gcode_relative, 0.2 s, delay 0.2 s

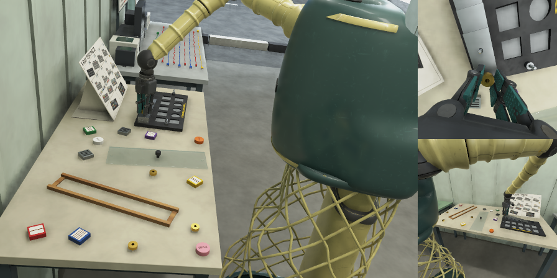R 742 -349 80, 0 0 -100, -94 34 0, 23. Base. Camera 232 1157 835, 12 -87 -48, -97 -20 13

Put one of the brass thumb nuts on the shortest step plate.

G91 G1 X0.1 Y0.1 Z-2.8 A0.0 B0.0 C0.0 S12.8
